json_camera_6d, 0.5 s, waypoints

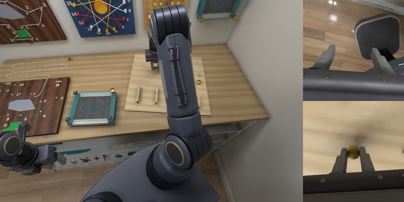R 23 -196 866, 0 52 85, 99 -11 7, 24. L -361 225 530, 0 53 85, 96 -23 14, 72. Base. Head -36 58. Camera 691, 0 -53 -85
{"right": {"position": [0.023, -0.196, 0.866], "rotation": [-0.133, -0.845, 0.518, 0.991, -0.114, 0.070], "gripper": 0.024}, "left": {"position": [-0.361, 0.225, 0.530], "rotation": [-0.267, -0.820, 0.507, 0.964, -0.226, 0.142], "gripper": 0.072}, "base": [0.000, 0.000, 0.000], "head": [-0.627, 1.015]}

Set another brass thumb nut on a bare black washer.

{"right": {"position": [-0.018, -0.167, 0.796], "rotation": [-0.709, -0.603, 0.366, 0.705, -0.603, 0.373], "gripper": 0.016}, "left": {"position": [-0.361, 0.225, 0.530], "rotation": [-0.267, -0.820, 0.507, 0.964, -0.226, 0.142], "gripper": 0.072}, "base": [0.000, 0.000, 0.000], "head": [-0.625, 1.015]}
